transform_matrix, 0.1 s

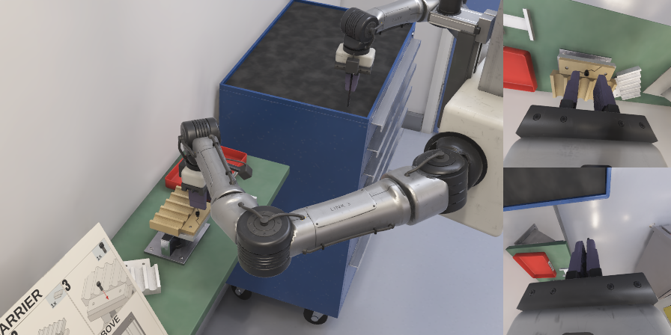R 430 -190 214, -1 1 -100, -96 -27 0, 4. L 522 367 151, 0 0 -100, -20 98 0, 26. Base. Camera -226 1374 1205, 41 -68 -61, -84 -54 3
right matrix: 0.271 -0.962 -0.005 0.430 -0.962 -0.271 0.006 -0.190 -0.007 0.003 -1.000 0.214; gripper: 0.004
left matrix: -0.980 -0.199 -0.001 0.522 -0.199 0.980 -0.001 0.367 0.001 -0.001 -1.000 0.151; gripper: 0.026
base: 0.000 0.000 0.000

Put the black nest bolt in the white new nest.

right matrix: 0.272 -0.962 -0.005 0.430 -0.962 -0.272 0.006 -0.190 -0.007 0.003 -1.000 0.215; gripper: 0.000
left matrix: -0.980 -0.199 -0.001 0.522 -0.199 0.980 -0.001 0.367 0.001 -0.001 -1.000 0.145; gripper: 0.022
